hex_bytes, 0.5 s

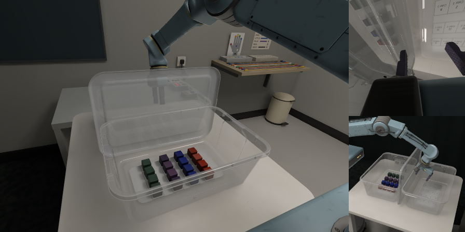R -29 279 601, 14 93 -35, -35 38 86, 72. Base. Camera 441, 3 49 87, 100 -6 0

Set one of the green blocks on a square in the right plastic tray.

8097F699D8157DA7DB000800800800
